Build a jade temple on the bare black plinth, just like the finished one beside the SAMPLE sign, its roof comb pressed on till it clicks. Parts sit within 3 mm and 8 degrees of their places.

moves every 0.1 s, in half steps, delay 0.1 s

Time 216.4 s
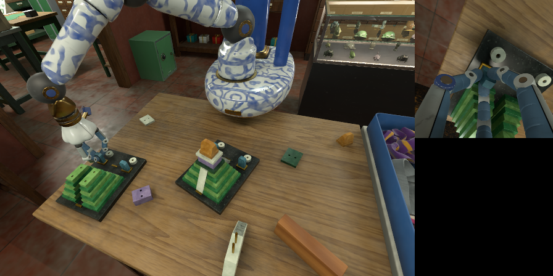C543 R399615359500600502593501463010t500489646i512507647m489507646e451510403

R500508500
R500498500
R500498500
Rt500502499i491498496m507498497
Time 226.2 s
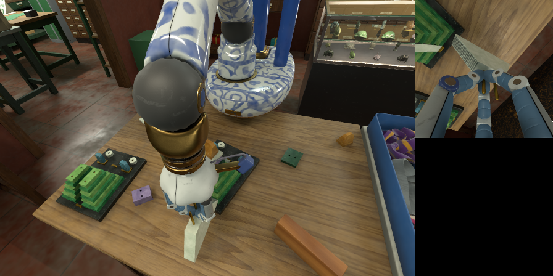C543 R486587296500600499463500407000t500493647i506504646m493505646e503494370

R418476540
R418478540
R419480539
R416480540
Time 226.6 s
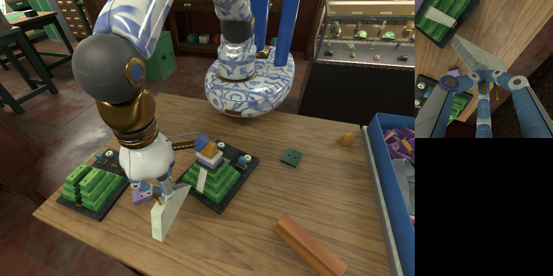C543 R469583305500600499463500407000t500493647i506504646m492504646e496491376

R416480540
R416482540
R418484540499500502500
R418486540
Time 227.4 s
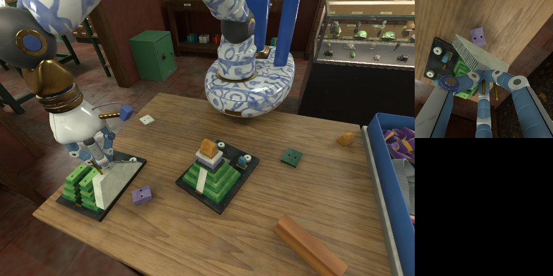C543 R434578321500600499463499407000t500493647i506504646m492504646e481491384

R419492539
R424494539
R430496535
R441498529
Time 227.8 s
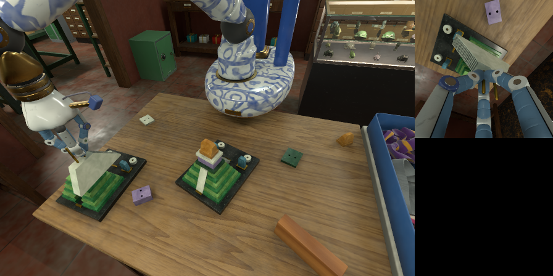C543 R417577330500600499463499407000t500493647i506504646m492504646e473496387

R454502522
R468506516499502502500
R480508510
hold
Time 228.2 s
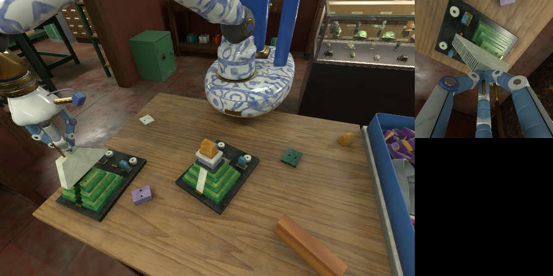C543 R407578335500600499463499407000t500493647i506504646m492504646e467501388

R497498501
hold
Rt499511494i489493493m514490490
hold
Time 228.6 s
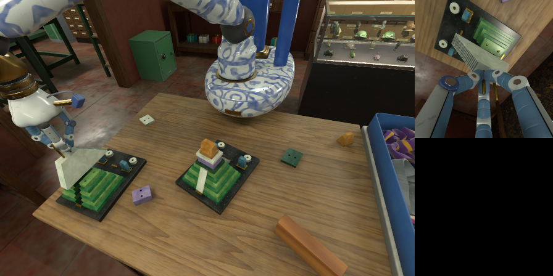C543 R406579335499600499462499407000t500493647i506504646m492504646e466501388

R502494501497498501500
R502496501497496501500
R502496501497494501500
R501498498496494503500
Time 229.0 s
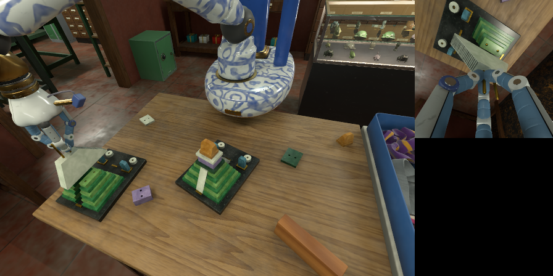C543 R406579335499600498464498407000t500493647i506504646m492504646e467501389

R501500498
R502504501
R502508501
R499506502
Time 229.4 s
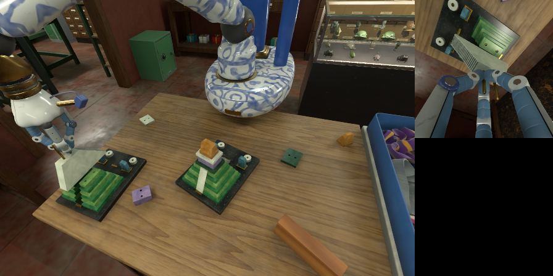C543 R406580335498600497466496406000t500493647i506504646m492504646e467500389

R501506503
R502506501
R500506500
R500506500
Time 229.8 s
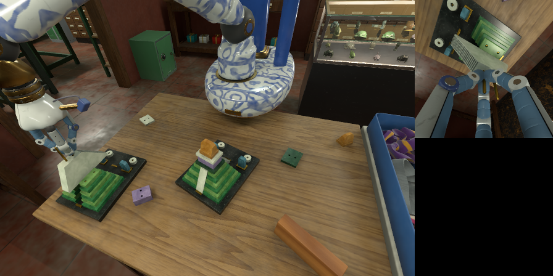C543 R406583335498600497466496406000t500493647i506504646m492504646e467500389

R500506500
R502506501
R502506501
R501506503
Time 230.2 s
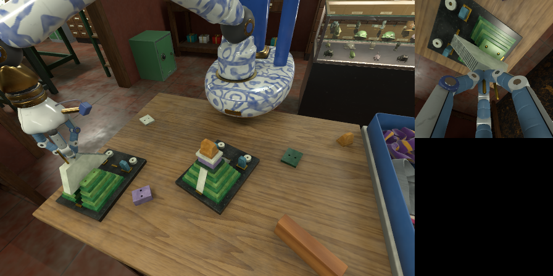C543 R406585335498600497466496406000t500493647i506504646m492504646e466501389

R499506502
R500506500
R500506500
R502506501
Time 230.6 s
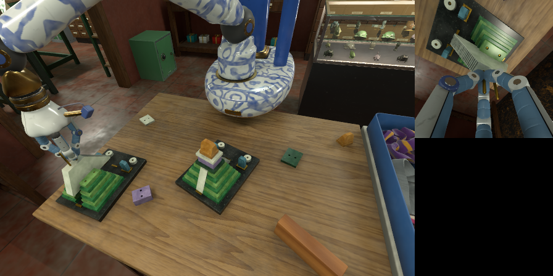C543 R405587335498600497466496406000t500493647i506504646m492504646e466502388

R502506501
R502506501
R500506500
R500506500
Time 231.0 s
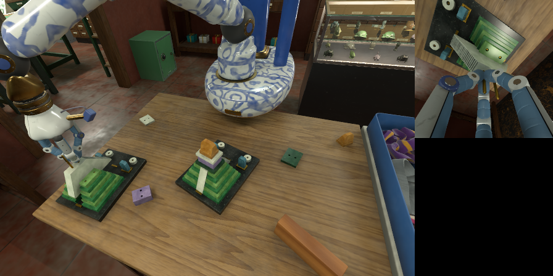C543 R406590335498600497466496406000t500493647i506504646m492504646e466503388

R499506502
R501506503
R502506501
R502506501
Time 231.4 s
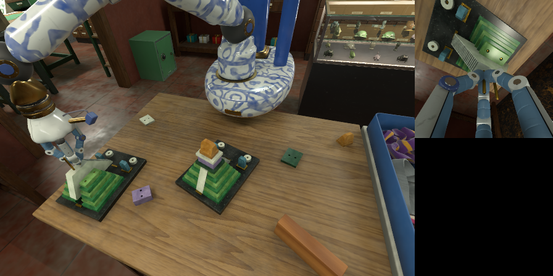C543 R405592335498600497466496406000t500493647i506504646m492504646e465503388

R500506500
R500506500
R500506500
R502510501
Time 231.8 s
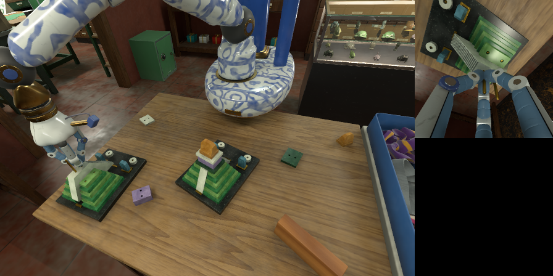C543 R405594335498600497466496406000t500493647i506504646m493504646e465504387

R499508502
R501506503
R502506501
R500506500
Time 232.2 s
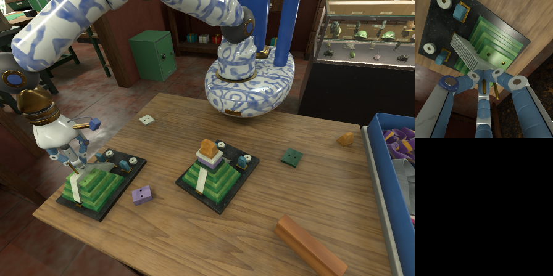C543 R406596335498600497466496406000t500493647i506504646m493504646e464505387

R500506500
R500506500
R500506500
R501506503
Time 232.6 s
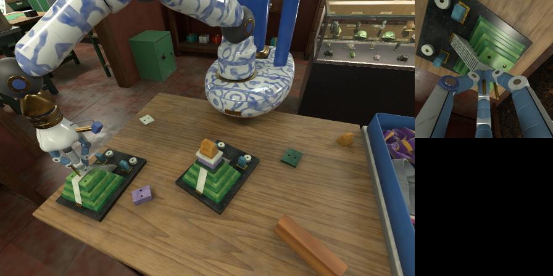C543 R405599335498600497466496406000t500493647i506504646m492504646e464506387

R501504503t499510495m514491490
hold
hold
R500496500
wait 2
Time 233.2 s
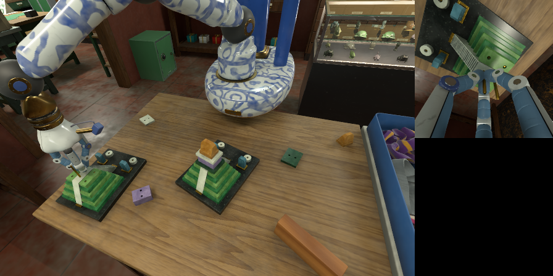C543 R405599335498600497466496406000t500493647i507504646m493504646e464507387

Rt499510494i488494492
R500496500
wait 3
R500500500t499507496i491496495m510494493
Rt500502499i497499499m503498498
Rt500499500i501500500m499500500
Rt500499500i501501500m499501500
Rt500498500i502501500m498501500
Rt500498500i502501500m498501500
Rt500493500i505503500m495503500
Rt500494500m496502500
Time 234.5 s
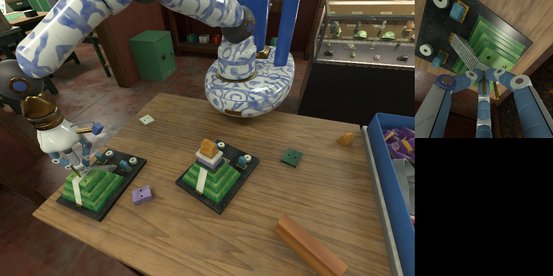C543 R405599335498600496466496406006t500489647i509506647m490506646e464507387

Ri504502500
hold
R502494501
R501476503
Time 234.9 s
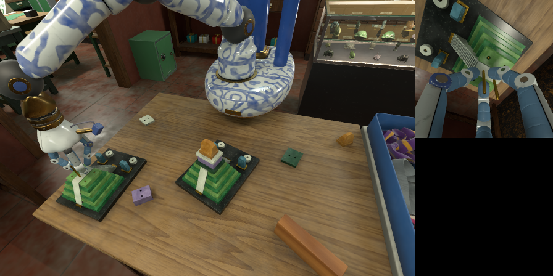C543 R405599335498600496466496406016t500484647i513508647m487508646e464507387

R499456502
R500448500
R500454500
R500472500
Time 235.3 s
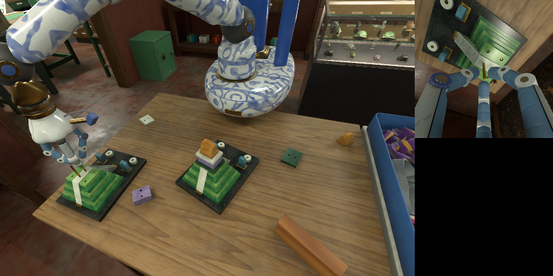C543 R406591335497600496466496406016t500484647i514508647m487508646e465503388

hold
hold
hold
Rt500496501i504502502m496502502
Rt500479506i519511506m481511506
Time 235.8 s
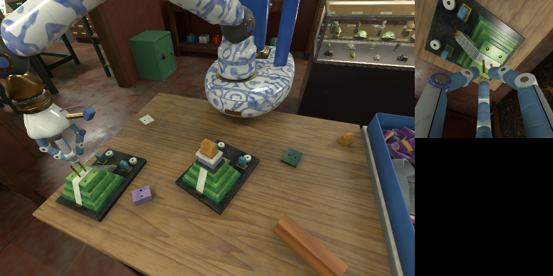C543 R405589335498600496466496406016t500483647i514508647m487508646e466502388

Rt500458505i539522505m461522505
Rt500445499i549528499m451528499
Rt500456494i540523494m460523494
Rt500475494
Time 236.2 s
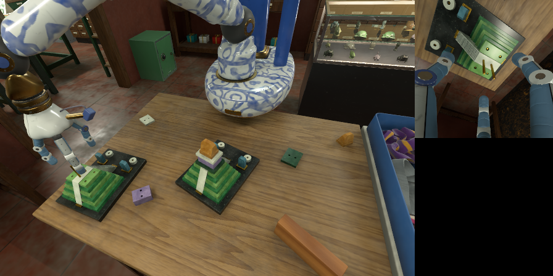C543 R405589335498600496466496406113t500434652i556532652m445532652e466502388

hold
Rm496502499
hold
Rt500501500m501500500
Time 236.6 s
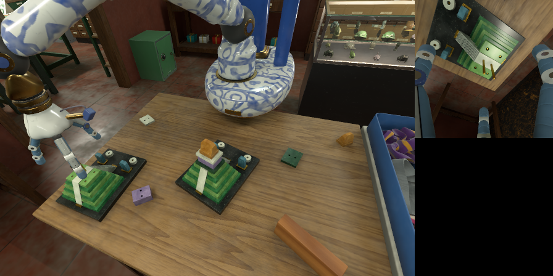C543 R405589335498600496466496406142t500418647i571541647m429541646e466502388

R504486500t500511500i495497500m507496500
R513464502t500512500i490494500m510494500
R541450507501502498500t500510500i490494500m510494500
R577448511501506498500t500507499i491495499m510495499
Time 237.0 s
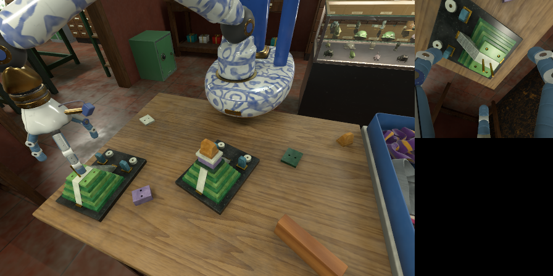C543 R407584335498600496466496406128t500429647i563536647m437536647e467500389

R608456515501506498500t500505500i491495500m510495500
R625468518503506499500t500505500i490494500m510494500
R630478521503508499500t500505500i490494500m511494500
R633486520501508498500t500507500i490494500m510494500
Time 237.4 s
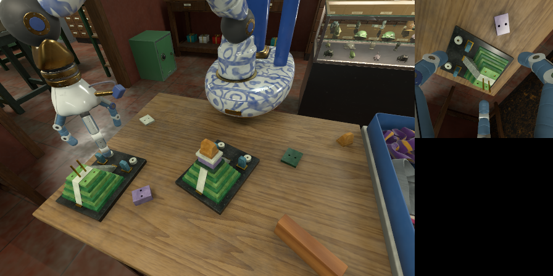C543 R430576338497600497462496408106t500436647i552530647m449529647e481484394

R637492520502508496500t500508500i490494500m510494500
R634498521504508497500t500508500i490494499m510494497
R634502521504506497500t500508500i491495497m504497500
R635504519504506497500t500509499i496498498m504497497
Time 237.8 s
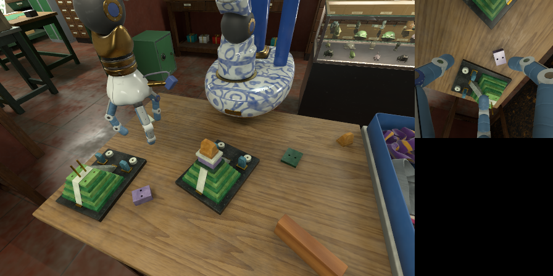C543 R458575343498600497456497410081t500446647i540523646m462522645e497472401

R634508521502508496500t500509500i497499498m502499498
R633512520502508496500t500507498i499500500m502499500
R633514520503508499500t500502500i494497498m505497498
R631518519503506499500t500502499i500500499m500500499
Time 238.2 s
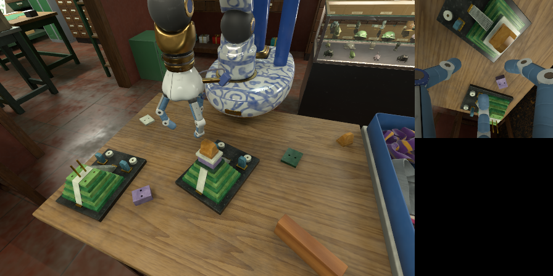C543 R486577347499600498451498413069t500456646i536521644m464521644e509466408

R633522520501508498500t500503500i499499500m502499500
R628526520502508496500t500508498i495497499m505497499
R630530521502508496500t500502500i499499500m501499500
R629534518501506498500t500504499i495497498m505497498
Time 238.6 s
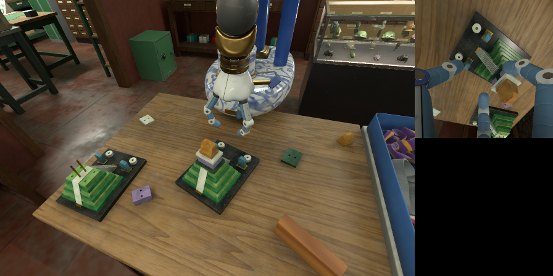C543 R513582351499600499446498416059t500461645i532518643m468518643e517465411

R627540517501506498500t500498498i504502500m496503500
R625548518501506498500
R618558517501506498500m495503501
R614568517501506498500t500499500
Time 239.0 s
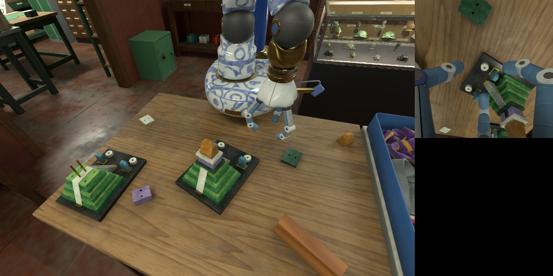C543 R540591354499600500442499418063t500460643i534520643m466520643e523466406

R598578514502506496500
R579586512499504497500
R552580507499502497500
R527564504499502497500
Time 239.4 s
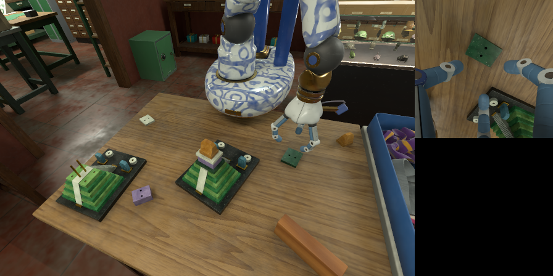C543 R559608357499600501440500420066t500459643i535520643m465520643e535474393

R509540500
hold
hold
hold
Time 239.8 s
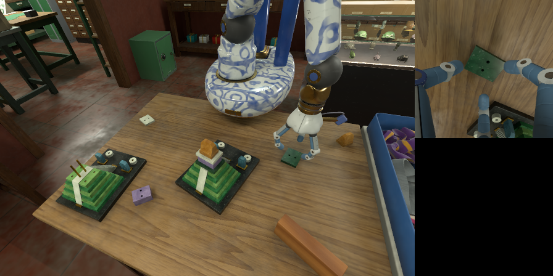C543 R561615358500600501439501421066t500459643i535520643m465520643e540479386

hold
R503516499
R503534499
R503542499
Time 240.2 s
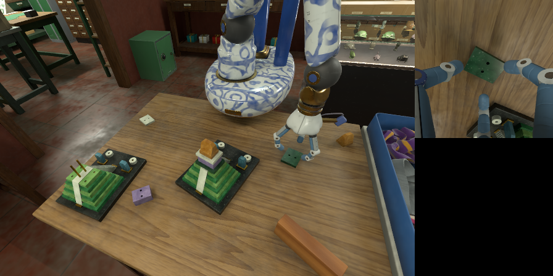C543 R561617357500600500439501421066t500459643i535520643m465520643e541480386

R500540500
R497532501497500501500
R499522502
hold
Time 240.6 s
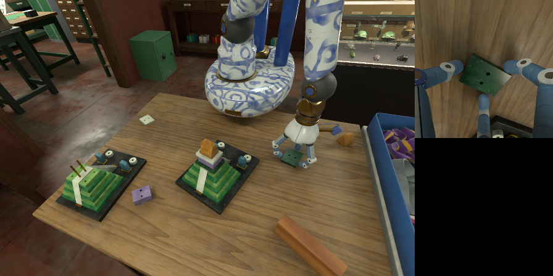C543 R562625357500600500439500421066t500459643i535520643m465520643e545486380

R500502500t500502498i498499497m502499497
R500504500t500503499i496498499m504498499
R500506500t500508498i491495497m510495497
Rt500513496i486492495m514492495
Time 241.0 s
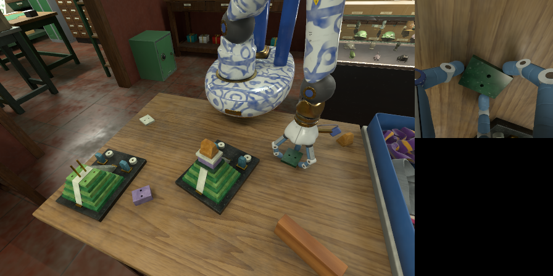C543 R562626358500600500439500421061t500460642i532519641m467519641e546486380

R499506497500500500500t500513496i487492494m514492494
R499504497t500510497m513493495
hold
R498500499i488495496
hold
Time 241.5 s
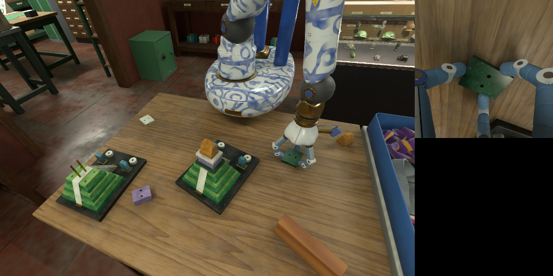C543 R562626358500600500439501421054t500464641i530516640m469517640e545487379

R498496499
R499490497
R500476500
R498458499
R492428498
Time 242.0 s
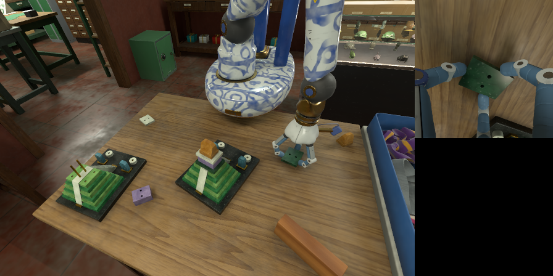C543 R562624357500600500439500421054t500465641i530517640m469517640e545485381

R484404497500504500500
R462392495500510500500i487495496m513495496
R440392491502514501500
R418404487502520501500
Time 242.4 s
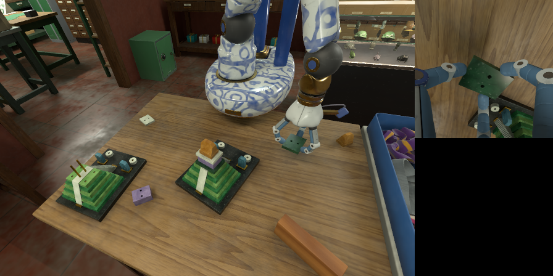C543 R558606357500600499437499423054t500465641i530517640m469517640e536473393

R401418483502524501500
R389432482502526501500
R382446478502528501500m514495495
R377458478502530501500
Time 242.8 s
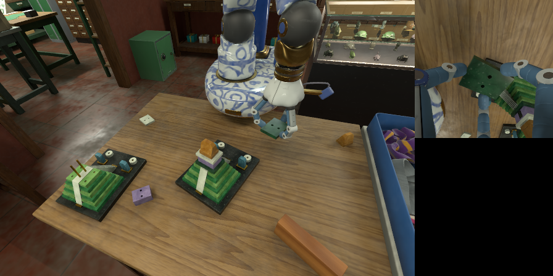C543 R538588354500600499425500434054t500465641i530517640m469517640e524466408

R373466478501530503500
R371474477499530502500
R373480478499532502500
R369484477501532503500
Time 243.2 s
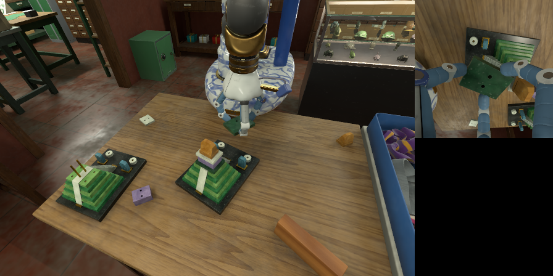C543 R512581349500600500413500451054t500465641i530517640m470518640e518465411

R371490477501530503500
R368494478499532502500
R368498478499532502500
R368500478499532502500
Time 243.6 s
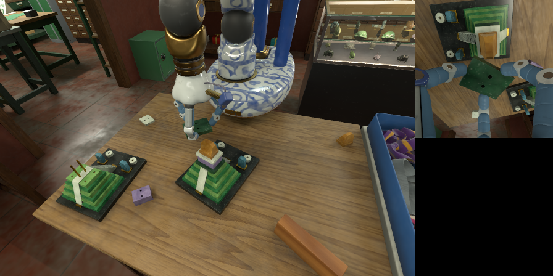C543 R485578345500600500404500472054t500465641i530517640m470518640e511467405

R371504477499530502500i486495495m514496495
R368506478498530504500e440538458
R368510478498530504500e436544458
R371512477499532502500e434552457
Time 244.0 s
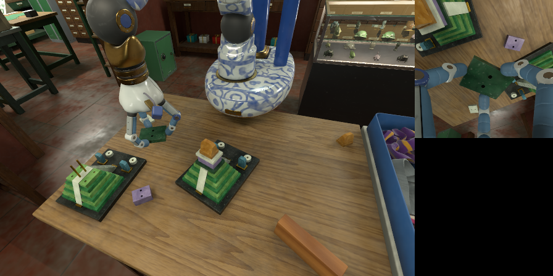C543 R457579340500600500400500494054t500466641i530517640m470518640e500474395

R373516478499532502500e432560456
R371520477499530502500e429568459
R373522478498530504500e426576464
R382526478498528504500
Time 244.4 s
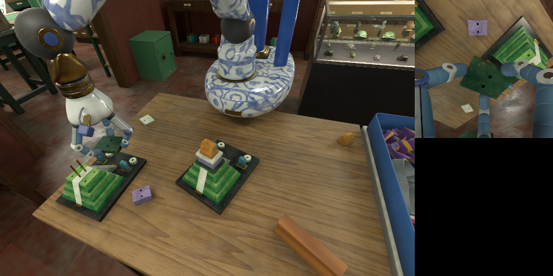C543 R430582336500600500401500517054t500466641i530517640m470518640e485487386

R396528481499524502500i485496495
R422528487499518502500
R451524492496512503500
R478514496496506503500
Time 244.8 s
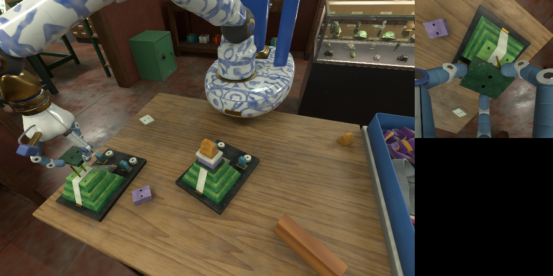C543 R408587332500600501406500534054t500466641i530518640m470518640e471505381

R493504497
hold
hold
hold
